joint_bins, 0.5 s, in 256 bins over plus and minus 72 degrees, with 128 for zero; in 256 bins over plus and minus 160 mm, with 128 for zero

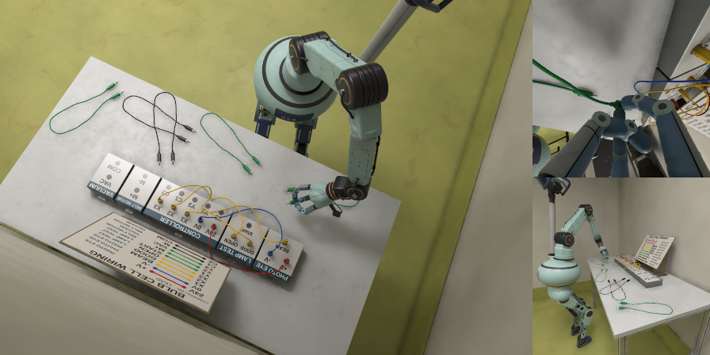R joints -23 33 115 -53 52 130, 406 27 79, 8 -60 -79, 43 -70 57, 18, tips 0 28 99, 11 2 142, -10 3 142. Torso joints 269. Base. Camera 809 -206 1531, -31 8 -95, -9 99 11

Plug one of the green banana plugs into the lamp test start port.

127 128 130 118 131 98 5 128 128 128 128 128 128 128 128 128 128 128 128 128
